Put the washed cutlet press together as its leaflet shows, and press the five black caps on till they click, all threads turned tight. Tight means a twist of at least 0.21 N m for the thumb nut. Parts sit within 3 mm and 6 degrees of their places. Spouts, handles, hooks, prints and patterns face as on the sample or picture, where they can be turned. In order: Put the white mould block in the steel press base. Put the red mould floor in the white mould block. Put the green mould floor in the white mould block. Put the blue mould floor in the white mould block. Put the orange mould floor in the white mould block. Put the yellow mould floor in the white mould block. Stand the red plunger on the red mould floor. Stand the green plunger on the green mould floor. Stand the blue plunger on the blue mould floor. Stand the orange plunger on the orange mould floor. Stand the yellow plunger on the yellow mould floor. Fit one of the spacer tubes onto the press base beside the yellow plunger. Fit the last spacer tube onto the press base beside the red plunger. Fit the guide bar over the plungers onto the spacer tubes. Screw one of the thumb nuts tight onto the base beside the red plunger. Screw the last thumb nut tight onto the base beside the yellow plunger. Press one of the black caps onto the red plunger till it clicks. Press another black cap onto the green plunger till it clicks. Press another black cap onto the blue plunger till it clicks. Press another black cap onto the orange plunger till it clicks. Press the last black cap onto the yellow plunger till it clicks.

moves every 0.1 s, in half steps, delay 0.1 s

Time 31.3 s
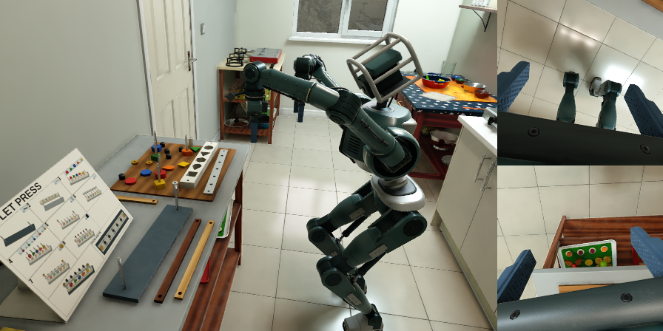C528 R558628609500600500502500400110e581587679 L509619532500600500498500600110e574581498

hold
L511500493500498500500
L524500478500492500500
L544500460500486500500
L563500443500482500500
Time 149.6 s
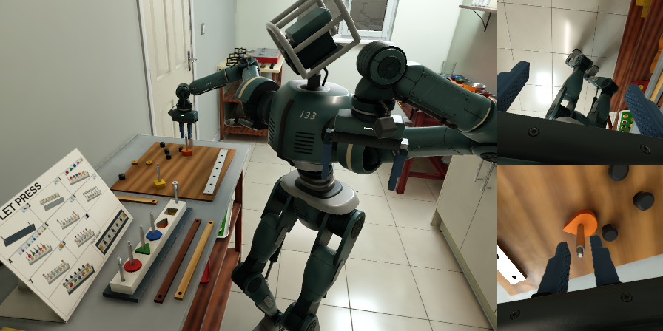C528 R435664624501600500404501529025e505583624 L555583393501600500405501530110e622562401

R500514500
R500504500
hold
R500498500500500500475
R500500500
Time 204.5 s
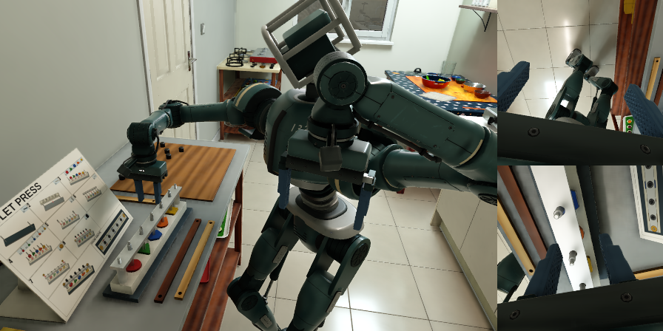C528 R429648478499600499402499520044e439605554 L533583366501600500410500544110e600562364

R471510605502498500500
R471512605500498500500
R471516603500498500500
R469516603500498500500
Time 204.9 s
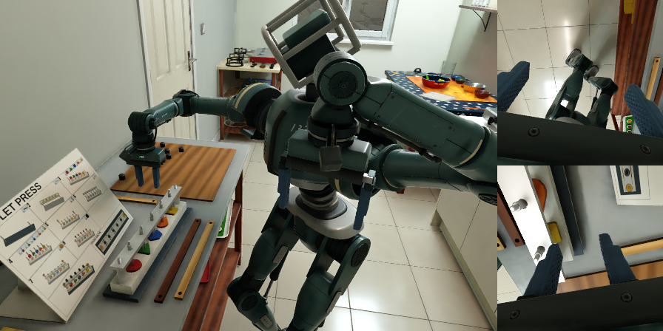C528 R423650501499600499402499519044e450601573 L533583366501600500410500544110e600562364

R469516603502498500500
R471516605502498500500
R471516605500498500500
R469516603500498500500
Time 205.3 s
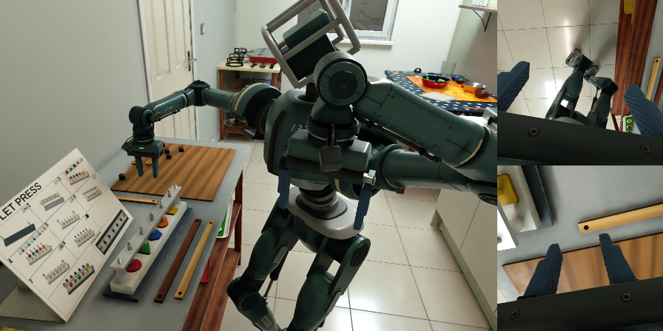C528 R417654524500600500401500517044e462595586 L533583366501600500410500544110e600562364

R471518603
R471518605
R471516605500498500500
R469516603e527492517
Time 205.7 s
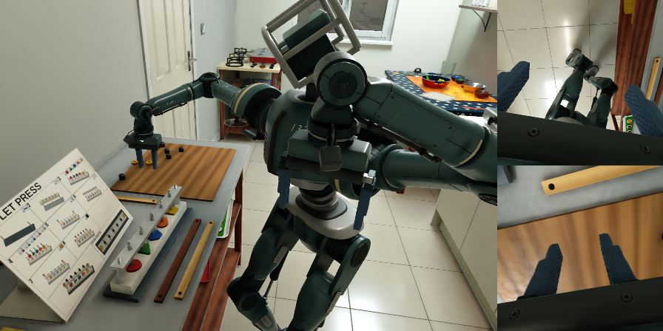C528 R410657547500600500401500516044e470589591 L533583366501600500410500544110e600562364

R469516603502498502500
R469516603
R473518605502498500500
R471522603
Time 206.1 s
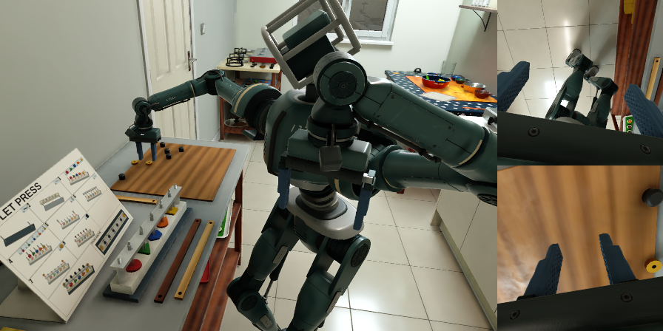C528 R404661569500600500401500515044e473589593 L533583366501600500410500544110e600562364

R471526601500498500500
R473536595
R476542583502498502500
R484544555502498502500
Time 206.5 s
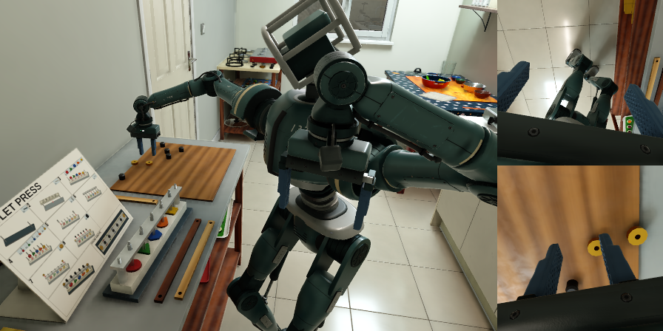C528 R398668591500600499401501513044e469591591 L533583366500600500410500544110e600562364

R491538526
R498522510
R500506504
R500500500
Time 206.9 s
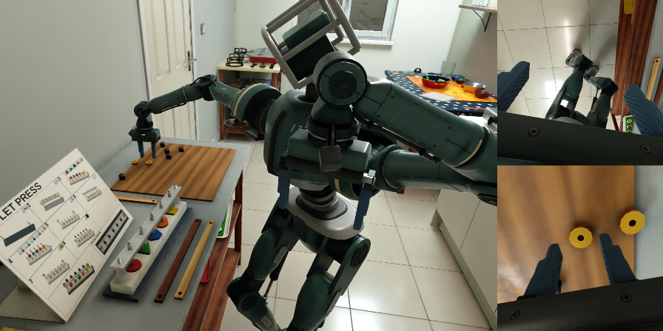C528 R397674596500600500401500513044e467593589 L533583366501600500410500544110e600562364

hold
hold
hold
R500518500
R500536500
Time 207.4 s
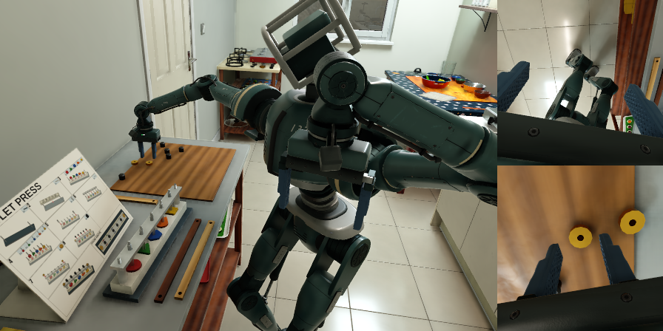C528 R397675596500600500401500513044e466594589 L533583366501600500410500544110e600562364

R500540500
R500530502
R500516500
hold
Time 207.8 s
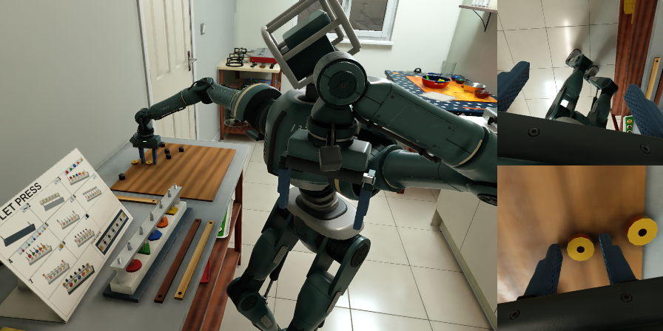C528 R397682596500600500401500513044e464596588 L533583366501600500410500544110e600562364

hold
R500500500500500500460
R500500502500500500460
R500500500500500500460
hold
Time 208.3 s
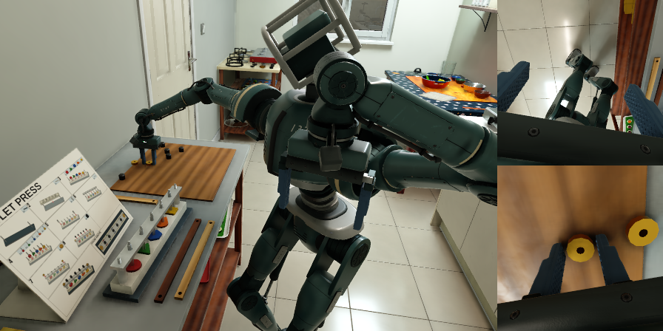C528 R397682597500600500401500513029e464596588 L533583366501600500410500544110e600562364

hold
hold
hold
hold
R500482498500498500500
